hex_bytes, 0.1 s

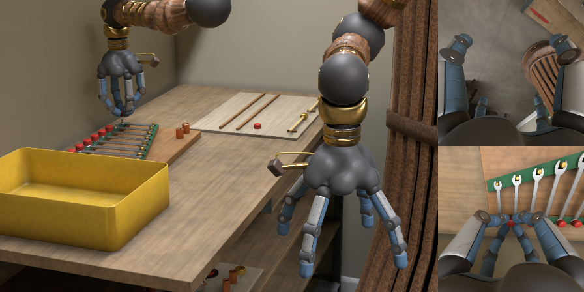R -291 562 2043, 1 100 0, -88 1 -47, 17, tips 0 -18 178, 18 -1 178, 0 18 178, -18 0 179. L 190 548 1118, 0 100 0, -80 0 60, 195, tips 0 110 179, 110 0 179, 0 -110 179, -110 0 179. Base. Camera 653, -1 32 95, 100 2 0

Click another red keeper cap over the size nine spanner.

7EA83982C7F280481DFD7800800800800800800800800800800800800800800800800800800000800800800800800800800800800800800800800800800
